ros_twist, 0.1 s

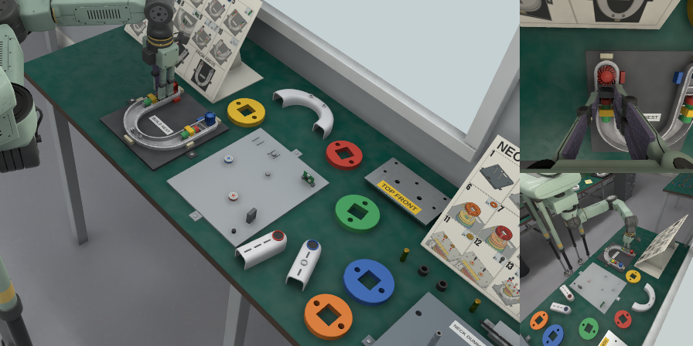R 679 143 47, 0 0 -100, 7 -100 0, 23. Base. Camera -10 -937 1093, 49 48 -73, 77 -63 10

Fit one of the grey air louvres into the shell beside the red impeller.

twist: {linear: {x: -0.002, y: -0.005, z: 0.000}, angular: {x: 0.00, y: 0.00, z: 0.00}}
gripper: {position: 0.038}
cmd_vel: {linear: {x: 0.000, y: 0.000}, angular: {z: 0.00}}
